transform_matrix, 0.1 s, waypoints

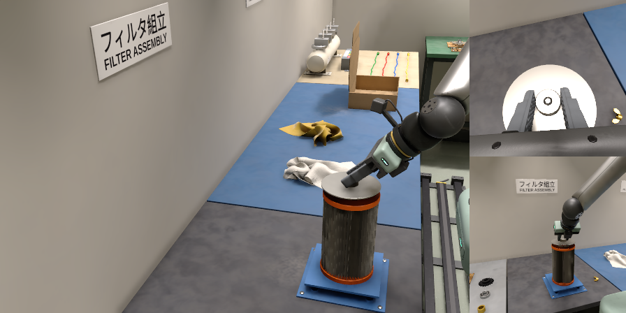R 390 233 1065, 71 -12 -70, -16 -99 0, 32. Camera 309 1178 1545, 31 -86 -42, -95 -32 -4
matrix: 0.689 -0.164 0.706 0.390 -0.114 -0.986 -0.118 0.233 0.716 0.001 -0.698 1.065; gripper: 0.032

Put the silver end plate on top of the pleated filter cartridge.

matrix: 0.700 -0.165 0.695 0.391 -0.120 -0.986 -0.113 0.232 0.704 -0.004 -0.710 1.064; gripper: 0.020
